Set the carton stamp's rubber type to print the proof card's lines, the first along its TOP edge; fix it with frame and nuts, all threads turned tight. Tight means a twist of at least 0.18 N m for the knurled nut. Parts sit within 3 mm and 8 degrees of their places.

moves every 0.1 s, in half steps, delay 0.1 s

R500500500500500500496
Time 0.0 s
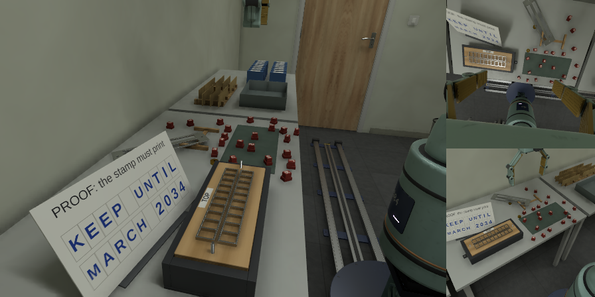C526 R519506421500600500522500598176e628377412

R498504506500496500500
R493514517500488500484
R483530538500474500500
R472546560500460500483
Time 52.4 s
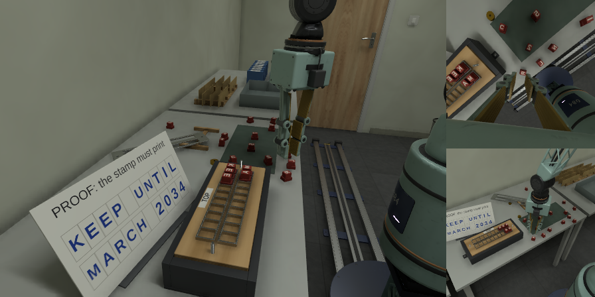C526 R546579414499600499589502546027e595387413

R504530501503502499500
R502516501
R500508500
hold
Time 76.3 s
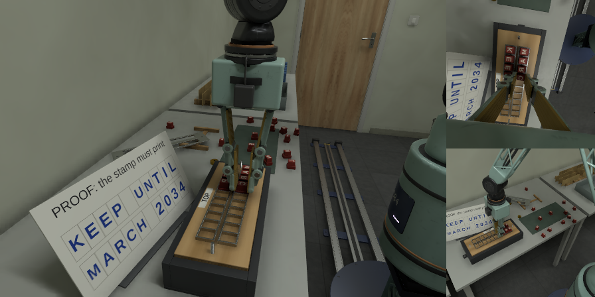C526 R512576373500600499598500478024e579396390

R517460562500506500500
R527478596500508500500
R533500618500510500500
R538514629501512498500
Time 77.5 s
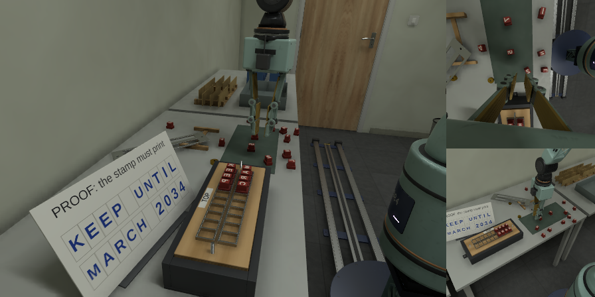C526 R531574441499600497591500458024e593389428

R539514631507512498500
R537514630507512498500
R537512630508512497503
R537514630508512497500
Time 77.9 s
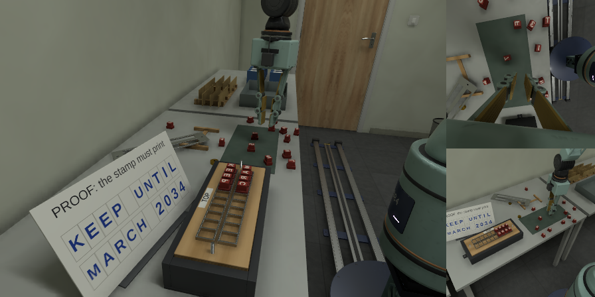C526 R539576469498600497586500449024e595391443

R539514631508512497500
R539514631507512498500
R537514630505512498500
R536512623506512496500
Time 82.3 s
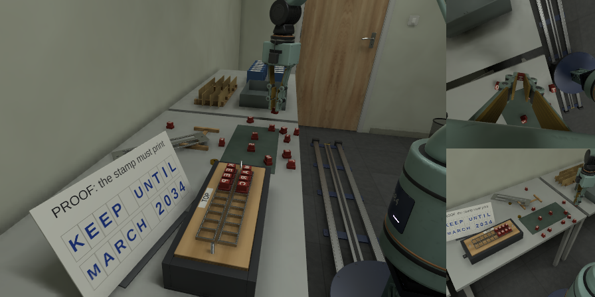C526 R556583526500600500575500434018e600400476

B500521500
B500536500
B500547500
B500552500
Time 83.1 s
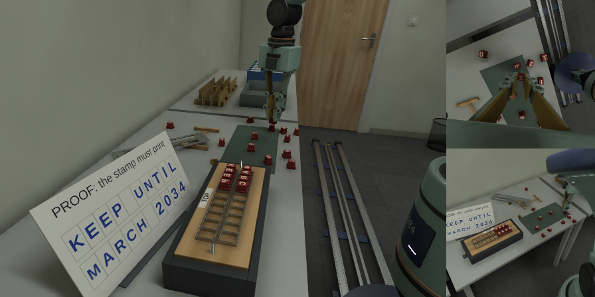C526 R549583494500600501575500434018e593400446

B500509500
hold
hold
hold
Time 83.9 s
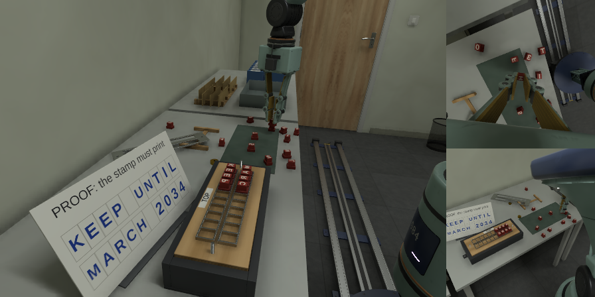C526 R548583490500600500576500434018e592400441

R482488437500492500500
R472484407500490500500
R464482387500488500500
R463482380497486501500
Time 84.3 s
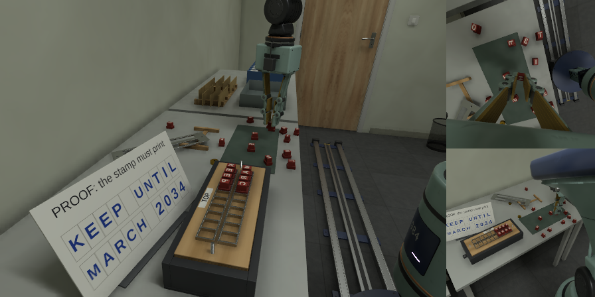C526 R543580474500600502579501439018e590397432

R461480373494484500500
R461480373494484500500
R461480373493486502500
R463480374493486502500
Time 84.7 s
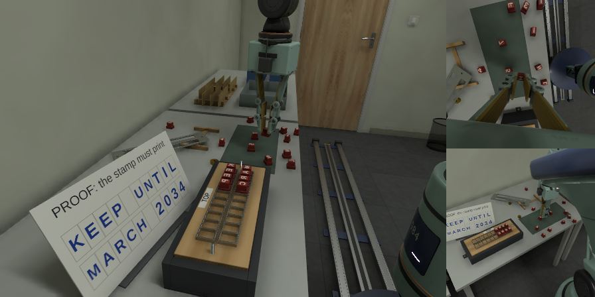C526 R534576447501600503586501449018e588392414

R461480373493484502500
R461480373493484502500
R461480373491486501500
R461480373491486501500
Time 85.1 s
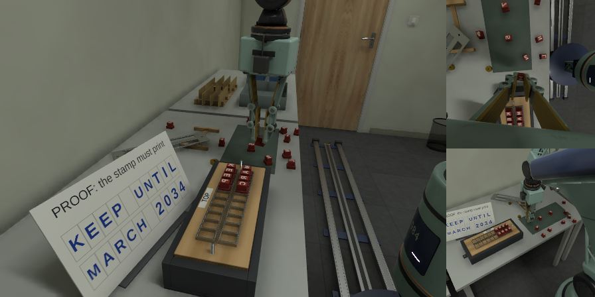C526 R526571420500600503591501458018e588389398

R461480373492486499500
R462480371493486502500
R459482373493484502500
R461482375491484501500
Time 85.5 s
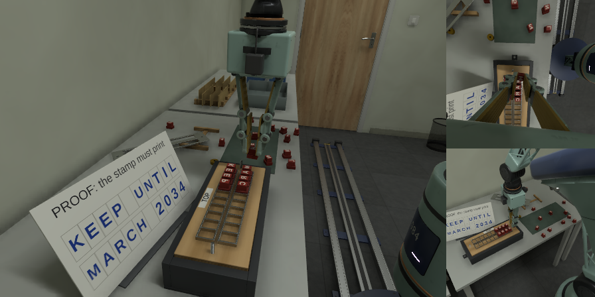C526 R518567392500600503595501468018e588387383

R464488387492488499500
R469500402494490500500
R480526436493492502500
R490544470
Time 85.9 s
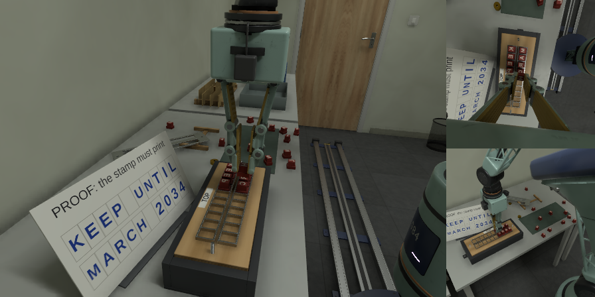C526 R511565369501600503597500477018e585388372

R497544492
R498532499
R499518502
R497512501
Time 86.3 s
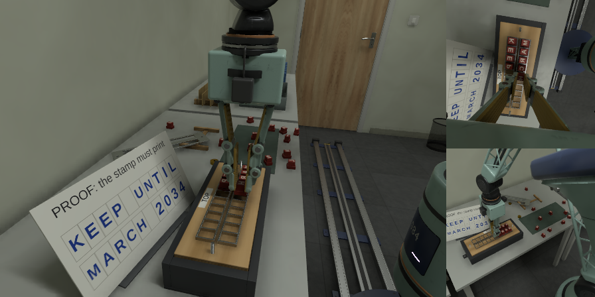C526 R510574367500600500598500478018e578392371

R500504500
hold
hold
hold
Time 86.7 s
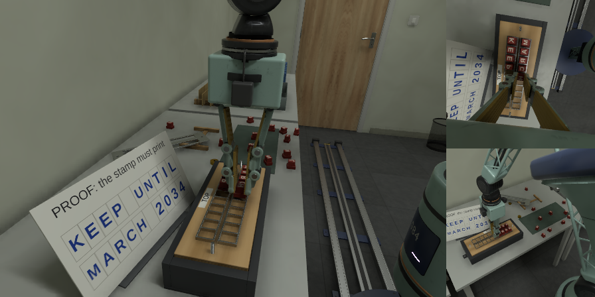C526 R510575367500600500598500478018e576392371

R499500502
hold
R499502502
R500504500
R500506500
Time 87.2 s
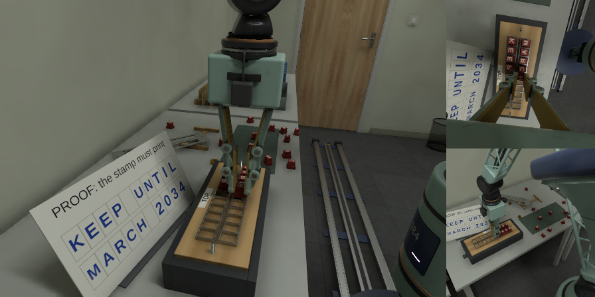C526 R510575368500600500598500478018e576392371

R500506500
R500508500
R500510500
R500508500
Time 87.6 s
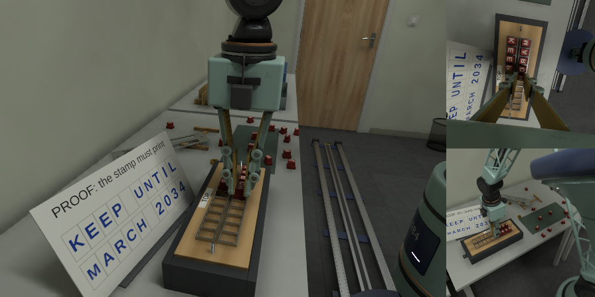C526 R510576368500600500598500478018e575393371

R500504500
R500502500
hold
hold
R500502500500500500510
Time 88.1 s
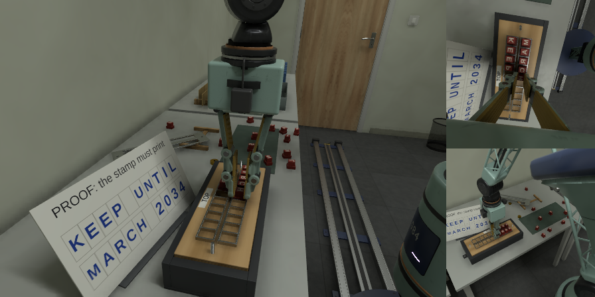C526 R510577368500600500598500478018e574393371

R500502500500500500506
hold
hold
hold
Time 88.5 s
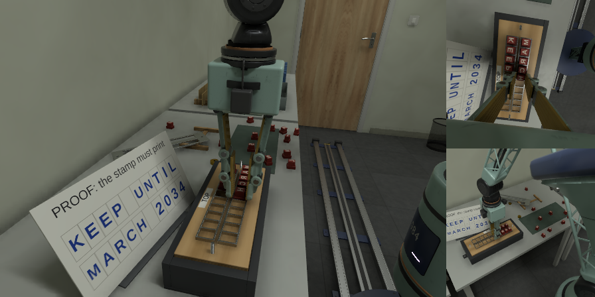C526 R510578368500600500598500478024e574394371

hold
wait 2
R500484500
R499468504500496500500
R490456526500484500500
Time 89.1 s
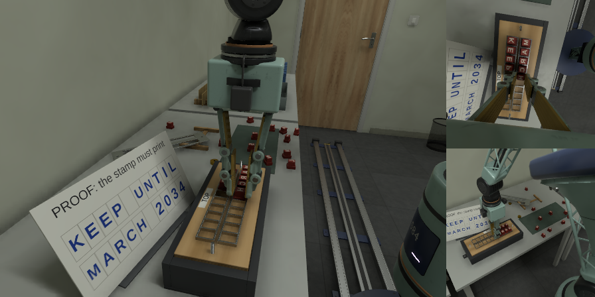C526 R510575368500600500598500478024e575393371

R478458551500470500500
R468476578501456498500
R460500592501444498500
R454514600501440498500
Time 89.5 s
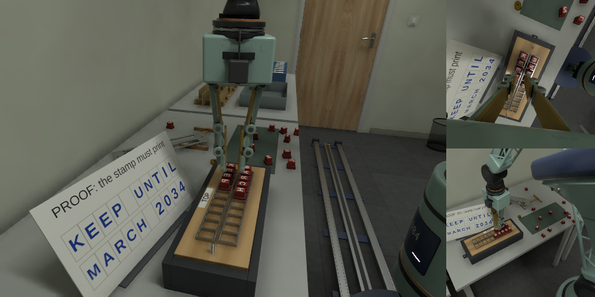C526 R505568380500600499600500505024e579391376

R457514605502438501500
R457512605503438503500
R455512605503436503500
R454512607506436502500
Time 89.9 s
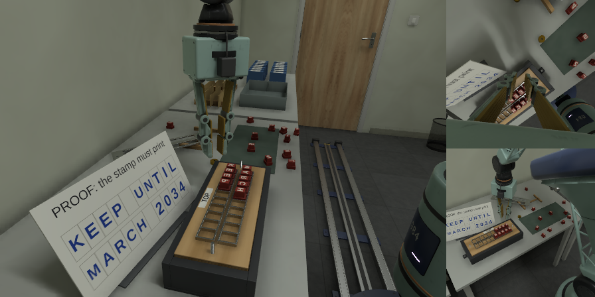C526 R495571402501600498587501550024e571396388

R453512609506436502500
R453512609506436502500
R453512610506436502500
R453514610503434503500
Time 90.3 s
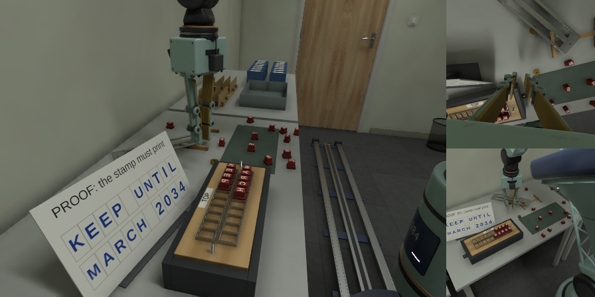C526 R485573426501600498553501585024e563402401

R453514610503434503500
R453514610505434504500
R453514610505434504500
R451514614506432502500
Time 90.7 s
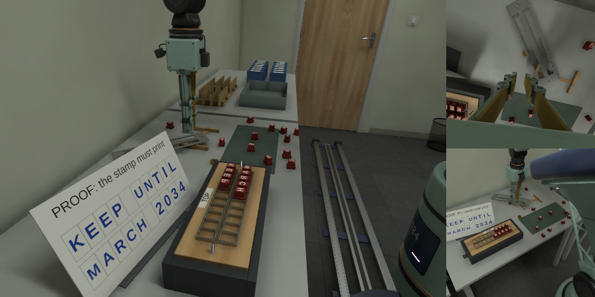C526 R475576449501600498506502600024e556411414

R451514616505432504503
R451514616505432504500
R452514617503432503500
R449516615503432503500
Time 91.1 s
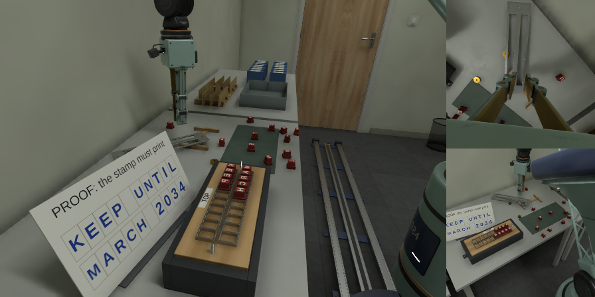C526 R465578474501600498455502589027e549422428

R451516614505432504500
R454514607505436504500
R458514597505442504500
R467518579505454504500
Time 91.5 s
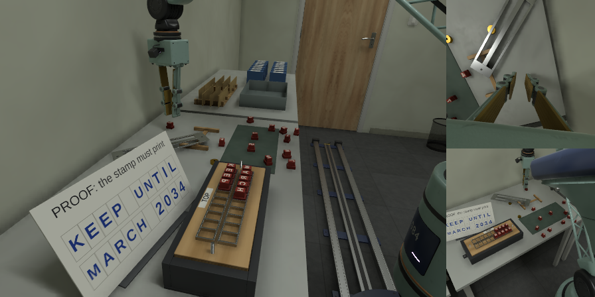C526 R455581497501600498418502557027e542437442

R476522557505466504500
R486524531505482504500
R494526510
R500518500
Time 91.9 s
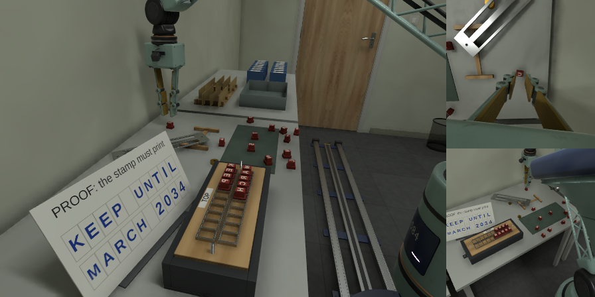C526 R450585508501600499408501539027e538447450

R500510500
R500502500502500501500
hold
hold
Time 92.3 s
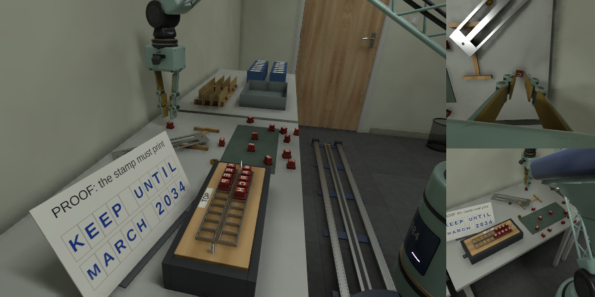C526 R450587508500600500408500539027e537448450

hold
R503516497
R507532494
R506536496
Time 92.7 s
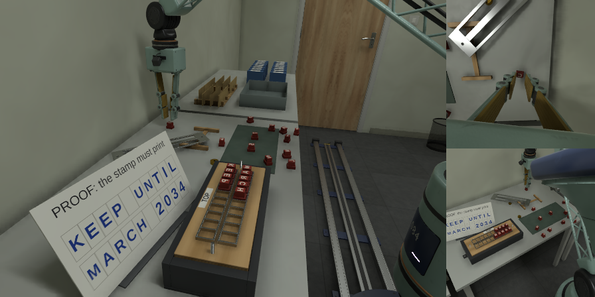C526 R451589507500600500408500539027e537448450

R503526499
hold
R500504500
hold
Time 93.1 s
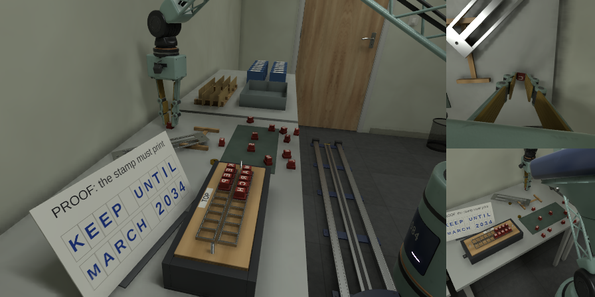C526 R451594507500600500408500539027e536450451

R500500500500500500485
hold
hold
hold
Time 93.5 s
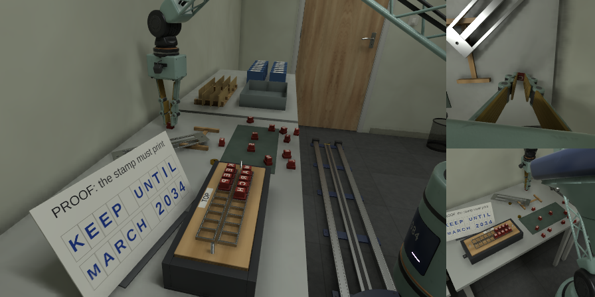C526 R451594507500600500408500539019e536450451

hold
hold
R500500500500500500490
hold
hold
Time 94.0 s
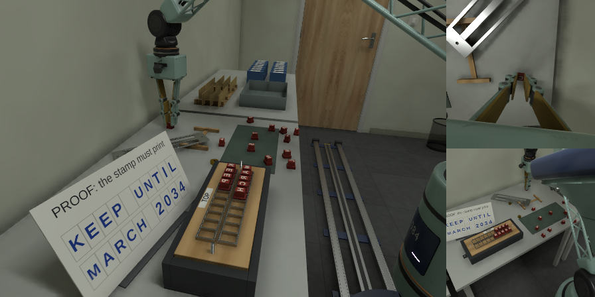C526 R451594507500600500408500539018e536450451

R503488493500504500500
R505476481500512500500
R517472446500532500500
R530478413500552500500
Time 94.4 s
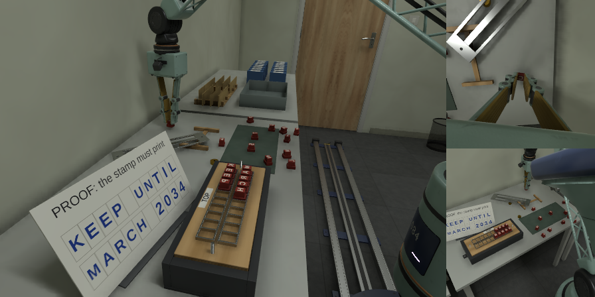C526 R452591504499600500411499546018e537447449

R537478390501562498500
R539478384499566497500
R539480382495568496500
R539478382495570496500
